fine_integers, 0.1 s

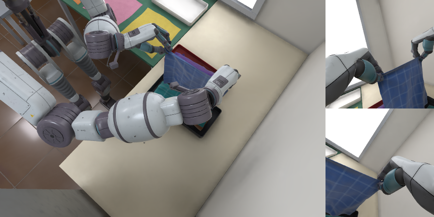R 731 255 312, 11 40 -91, 11 91 41, 0, tips 19 52 151, 29 66 153, 6 67 153. L 473 242 315, 55 46 -69, -18 -75 -64, 0, tips 20 -49 154, 28 -65 155, 6 -61 154. Base. Camera 784 -166 1047, -21 27 -94, 78 63 0
73102,25475,31236,1940,29840,6288,0,1949,5231,15104,2943,6633,15333,620,6703,15292,47322,24213,31488,-23899,4845,-6501,0,2019,-4911,15423,2774,-6475,15539,574,-6148,15419,0,0,0

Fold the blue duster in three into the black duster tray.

73051,24825,30470,1937,29841,6298,0,2354,6449,14664,2941,5800,15061,603,6417,15151,47328,23506,30685,-23910,4847,-6510,0,2364,-7198,14619,2836,-4725,14940,687,-5576,15140,2,5,0
